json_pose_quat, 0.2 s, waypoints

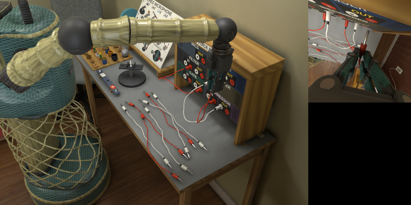R 906 -251 1113, -2 -2 -100, 63 -78 0, 14. Camera 835 -1209 1827, -13 75 -65, 99 15 -3
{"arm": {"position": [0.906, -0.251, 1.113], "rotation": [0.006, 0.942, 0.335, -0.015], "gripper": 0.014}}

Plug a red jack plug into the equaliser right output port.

{"arm": {"position": [0.908, -0.250, 1.110], "rotation": [0.006, 0.942, 0.335, -0.013], "gripper": 0.000}}
